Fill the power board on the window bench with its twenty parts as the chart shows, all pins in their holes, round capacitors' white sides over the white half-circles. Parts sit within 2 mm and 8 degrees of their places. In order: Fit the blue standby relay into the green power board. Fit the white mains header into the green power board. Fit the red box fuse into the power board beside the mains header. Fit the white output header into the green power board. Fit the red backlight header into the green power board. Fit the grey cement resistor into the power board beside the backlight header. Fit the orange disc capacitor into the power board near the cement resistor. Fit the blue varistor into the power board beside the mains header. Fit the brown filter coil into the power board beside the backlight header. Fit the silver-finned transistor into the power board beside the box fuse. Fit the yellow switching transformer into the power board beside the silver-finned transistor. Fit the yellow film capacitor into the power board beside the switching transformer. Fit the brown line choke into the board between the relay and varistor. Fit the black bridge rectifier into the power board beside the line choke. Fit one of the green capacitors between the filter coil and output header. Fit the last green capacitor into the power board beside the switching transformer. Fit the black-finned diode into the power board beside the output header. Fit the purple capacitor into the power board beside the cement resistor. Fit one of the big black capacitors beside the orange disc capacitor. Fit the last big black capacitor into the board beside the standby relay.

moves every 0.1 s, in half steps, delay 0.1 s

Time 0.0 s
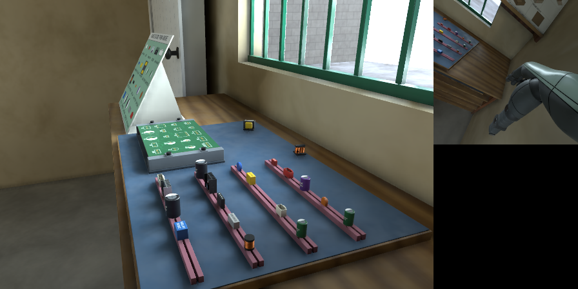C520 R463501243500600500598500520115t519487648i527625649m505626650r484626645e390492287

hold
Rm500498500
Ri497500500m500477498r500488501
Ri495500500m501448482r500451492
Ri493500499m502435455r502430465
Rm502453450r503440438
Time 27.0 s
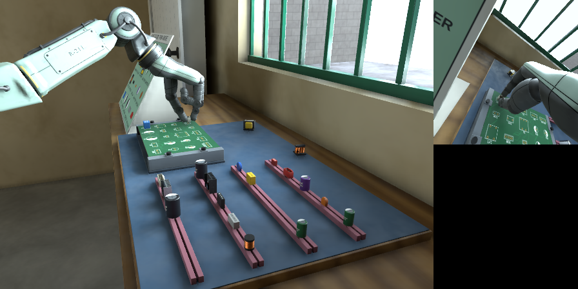C520 R479556454507600505598492520000t520543649i522568651m508553578r487550569e387526383

Rt500504499i500495498m500500501r500500501
R500500500m500500502r500500502
Rt500504499i500496499r500500501
Rt500501500i500499500m500500499
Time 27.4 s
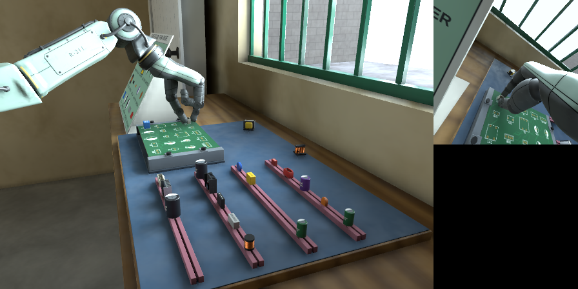C520 R479556454507600505598492520000t520543649i522568650m508553579r487550571e387526383

Rt500499500i501500500r500500499
Ri501500500
R500500500t500499500i500501500r500500499
Rt500499500
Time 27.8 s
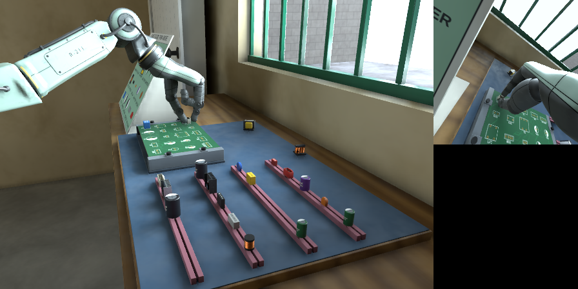C520 R479556454507600505598492520000t520542649i522569651m508553578r487550570e387526384

Rt500496500i499503500
Rt501495500i500504500
Rt501495500
Rt501496500
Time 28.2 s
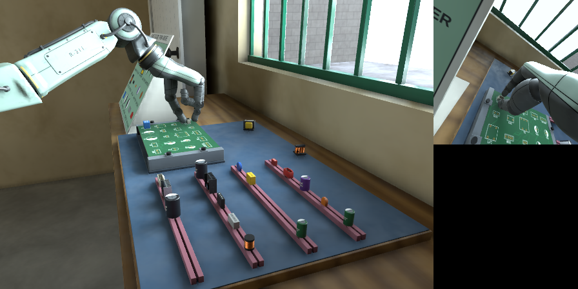C520 R479556454507600505598492520005t520538649i522572651m508553578r487550569e387526384

Rt500497500
hold
hold
hold
R507488491t499500500
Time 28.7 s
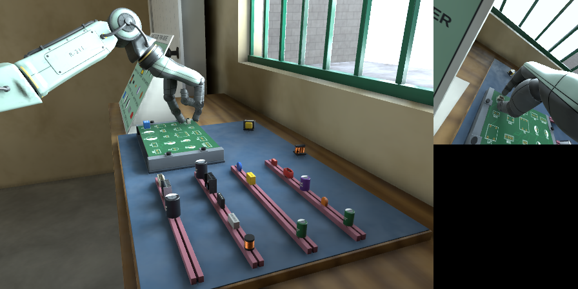C520 R479556454507600505598492520009t521536649i522574651m508553578r487550569e387526384

R517478478t499498500i499503500m500500502r500499502
R536480459t499500500i499502499r500499506
R551488441t499501500m500499508r500499507
R560494430r500499507
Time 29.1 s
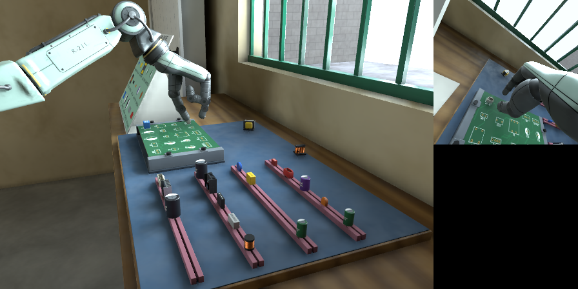C520 R486552445507600505598492520010t520535649i521575650m508553581r487549575e390526381

R563498426498502500500m499501505
R563500424t500501500m499500503
R563500424m500500503r500500501
R563500424m500500502r500500501
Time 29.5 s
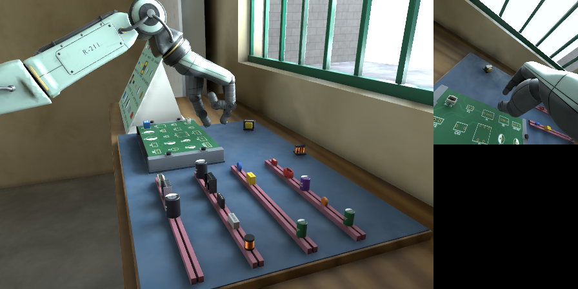C520 R500552429507600504598492519009t519536649i521576650m508552587r487548579e396525377

R563498424500502498500m500500502
R563500424
R563500424498502498500
R561502426
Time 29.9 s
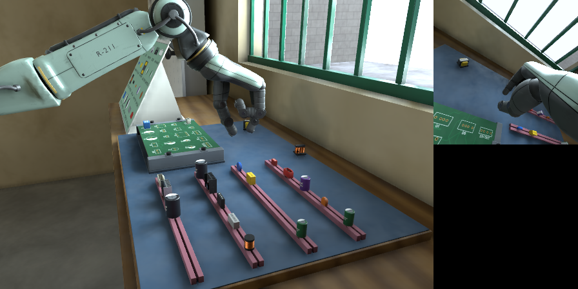C520 R514552412507600504598492518008t519537649i521576650m508552589r487548579e404522372

R559502430
R549510440
R539516453
R524522471
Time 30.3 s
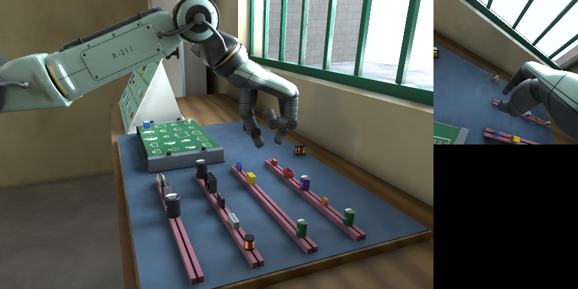C520 R526554399507600503598492518008t519537649i521576650m508552589r487548579e411519368

R512522488
R503514496
hold
hold
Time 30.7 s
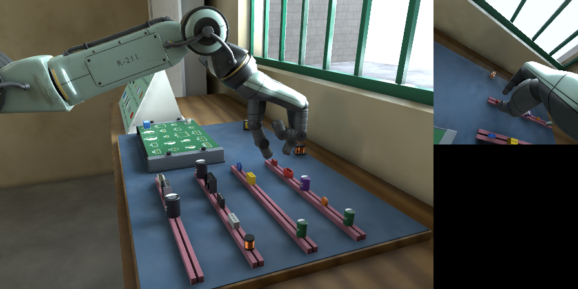C520 R527557397508600503598492518008t519537649i521576650m508552589r487548579e411519367

R498506500500504500500
R496514497500508500500t500503500i500498500
R496516497t500506499i500495499m500500497r500500497
R500514500t500502500i500499500m500500501r500500501
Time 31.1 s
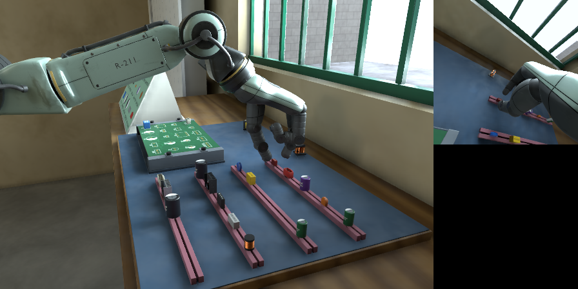C520 R527560397508600503599492515005t519539648i521574650m508552589r487548579e410520367

R500512500i500499500m500500501r500500501
R500508500t500502500i500499500m500500501r500500501
Rt500500501i500501500m500500501r500500501
R500500500t500501500i500498500
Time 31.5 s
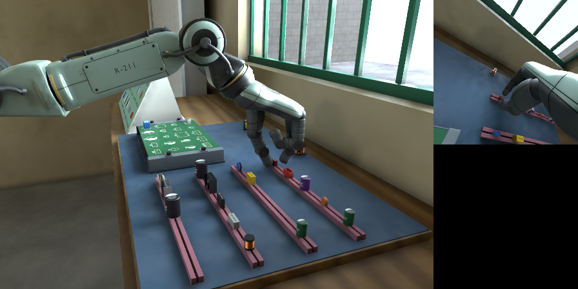C520 R527562397508600503599492515003t519541649i521573650m508552590r487548580e410520367

Rt500503499m500500499r500500499
R500500500t500502500i500501501m500501500r500500499
Rt500504500i500499500
Ri500496500m500500501r500500501
Rt500504500
